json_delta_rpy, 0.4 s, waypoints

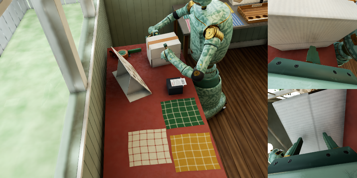R 408 -195 111, -10 100 0, 1 0 -100, 70. L 376 59 112, -16 -72 -68, -98 21 1, 0. Base. Camera 714 1662 1353, 0 -72 -70, -99 11 -11

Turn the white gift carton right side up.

{"right": {"position": {"x": -4.9, "y": 9.6, "z": 0.3}}, "left": {"position": {"x": 0.2, "y": -13.6, "z": 0.2}, "rotation": {"roll": 0.1, "pitch": 0.0, "yaw": -0.1}}}
